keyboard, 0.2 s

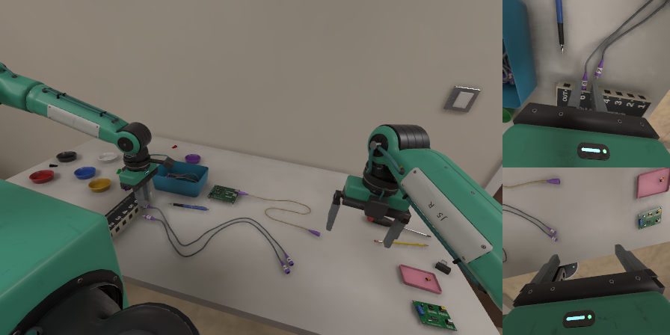R 269 358 381, 0 100 0, 95 0 -31, 110. L -286 494 598, 1 100 1, -23 1 -97, 19. Base. Camera 1346, 5 50 86, 100 -10 0

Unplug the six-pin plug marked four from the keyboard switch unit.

L> a2 f16 w4
